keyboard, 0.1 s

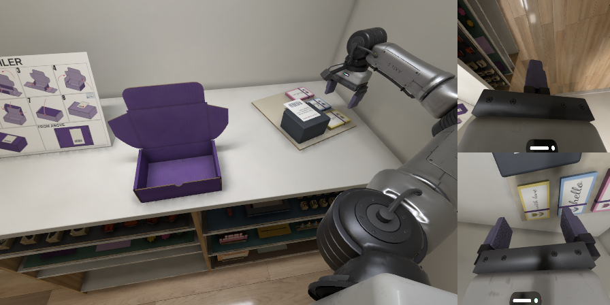R 389 398 621, 0 100 0, -48 0 88, 89. L -308 375 -84, 0 100 0, -28 0 -96, 0. Base. Head -72 48. Camera 525, 0 74 67, 100 0 0

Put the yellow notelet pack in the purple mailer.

R> d2 w1
